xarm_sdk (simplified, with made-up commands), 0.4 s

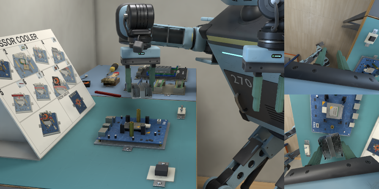R 503 -72 106, 0 1 -100, 96 -29 -1, 58. L 400 313 147, -1 0 -100, 81 -59 -1, 34. Base. Camera 911 748 348, -43 -86 -28, -89 45 1
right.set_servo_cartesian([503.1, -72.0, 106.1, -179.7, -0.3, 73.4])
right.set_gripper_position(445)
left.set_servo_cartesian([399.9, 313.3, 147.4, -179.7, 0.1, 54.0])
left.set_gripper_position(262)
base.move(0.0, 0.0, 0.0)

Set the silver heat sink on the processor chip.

right.set_servo_cartesian([555.9, 6.5, 99.6, -179.5, -0.7, 56.0])
right.set_gripper_position(368)
left.set_servo_cartesian([400.1, 313.5, 147.8, -179.7, 0.1, 54.0])
base.move(0.1, 0.2, 0.0)
